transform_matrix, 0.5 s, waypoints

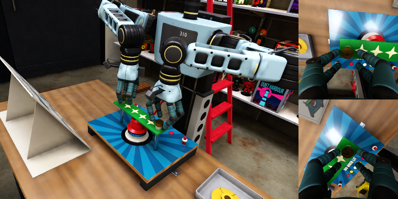R 432 66 166, 0 0 -100, -81 -58 0, 35, tips 18 -25 131, 19 26 131, -19 25 131, -19 -25 131. L 425 238 165, 0 0 -100, 8 -100 0, 35, tips 18 26 131, 19 -26 131, -19 -25 131, -19 25 131. Base. Camera 850 576 534, -63 -60 -49, -73 68 10
right matrix: 0.580 -0.815 -0.001 0.432 -0.815 -0.580 -0.005 0.066 0.003 0.004 -1.000 0.166; gripper: 0.035; thumb: 0.018 -0.025 0.131; index: 0.019 0.026 0.131; middle: -0.019 0.025 0.131; ring: -0.019 -0.025 0.131
left matrix: 0.997 0.076 0.002 0.425 0.076 -0.997 -0.002 0.238 0.002 0.003 -1.000 0.165; gripper: 0.035; thumb: 0.018 0.026 0.131; index: 0.019 -0.026 0.131; middle: -0.019 -0.025 0.131; ring: -0.019 0.025 0.131
base: 0.000 0.000 0.000

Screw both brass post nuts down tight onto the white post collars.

right matrix: 0.944 0.330 0.000 0.426 0.330 -0.944 -0.002 0.044 -0.001 0.002 -1.000 0.166; middle: -0.019 0.024 0.131; ring: -0.019 -0.024 0.131
left matrix: 0.197 0.980 0.000 0.440 0.980 -0.197 -0.002 0.222 -0.001 0.001 -1.000 0.165
